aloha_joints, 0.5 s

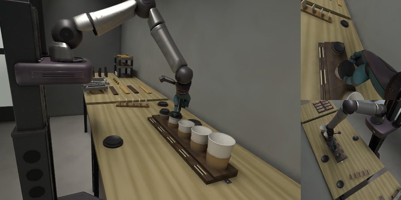R joints 3 66 -28 87 -97 -55 53, 563 -93 107, -9 -2 -100, 65 75 -7, 53, tips 15 14 125, 24 81 125, 7 81 125, -10 42 60, -22 40 54. Torso joints 876. Base. Camera 68 -852 448, 39 87 -30, 92 -39 7
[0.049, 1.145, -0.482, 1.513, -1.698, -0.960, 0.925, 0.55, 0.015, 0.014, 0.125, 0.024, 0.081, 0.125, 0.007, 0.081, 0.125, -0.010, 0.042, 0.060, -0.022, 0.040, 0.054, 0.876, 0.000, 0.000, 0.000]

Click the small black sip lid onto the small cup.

[0.081, 1.130, -0.440, 1.581, -1.602, -0.931, 0.766, 0.39, 0.015, 0.020, 0.124, 0.023, 0.079, 0.125, 0.007, 0.078, 0.124, -0.010, 0.042, 0.059, -0.021, 0.040, 0.054, 0.876, 0.000, 0.000, 0.000]
